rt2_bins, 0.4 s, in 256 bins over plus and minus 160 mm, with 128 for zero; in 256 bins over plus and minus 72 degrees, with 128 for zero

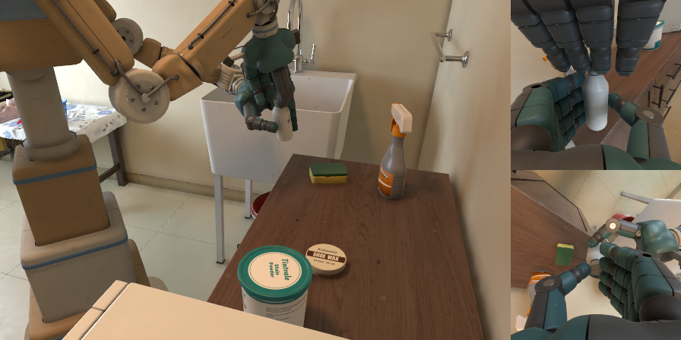R 557 -187 228, 31 22 -93, 8 96 26, 15, tips 0 -23 179, 43 17 183, 14 17 183, -14 17 183, -43 17 183. L 582 -163 149, 15 -96 -25, -94 -7 -34, 38, tips 0 33 179, 43 -30 183, 14 -30 183, -14 -30 183, -43 -30 183. Camera 82 -1032 523, 38 80 -47, 90 -44 -1

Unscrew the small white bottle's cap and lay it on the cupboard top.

0 128 128 129 98 121 205 255 128 128 128 128 128 128 128 128 128 128 128 128 128 128 128 128 128 128 128 128 128 217 128 128 128 128 128 128 128 128 128 128 128 128 128 128 128
